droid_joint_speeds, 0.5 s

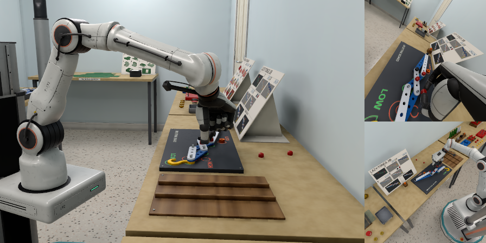R joints -5 19 88 16 89 -125, 592 198 49, 0 6 -100, -3 100 6, 3, tips 25 49 154, 26 81 157, 9 64 89, -14 61 80, -32 60 72. Torso joints 300. Base. Camera 937 -797 372, -40 89 -24, 91 41 1

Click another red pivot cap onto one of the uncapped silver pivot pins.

[-0.03, -0.02, 0.07, 0.02, -0.06, 0.02, 1.00, 0.000, 0.001, 0.000, 0.001, -0.002, -0.001, 0.000, -0.002, 0.002, -0.001, -0.001, 0.000, 0.001, -0.002, 0.002, 0.000, 0.000, 0.000, 0.000]
